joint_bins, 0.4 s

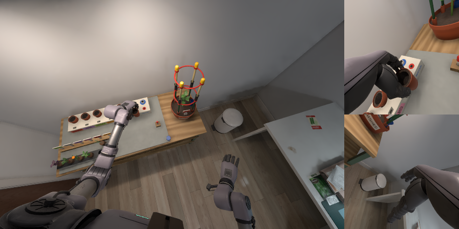R joints -43 22 133 150 47 -160, 280 -314 171, 24 -51 -83, 97 11 21, 96, tips 15 -12 123, 26 105 124, 5 106 125, -16 106 122, -40 102 103. L joints 2 18 97 20 -62 -2, 499 366 154, 0 -1 -100, -100 7 0, 51, tips 15 -14 124, 23 -80 125, 5 -79 125, -13 -72 122, -34 -73 109. Torso joints 674. Base. Camera 217 14 923, 38 9 -92, 23 -97 0

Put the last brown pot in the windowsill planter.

128 128 128 128 128 128 255 128 128 128 128 128 128 128 128 128 128 128 128 128 128 128 167 131 71 105 143 166 95 128 128 128 128 128 128 128 128 128 128 128 128 128 128 128 128 128 128 128
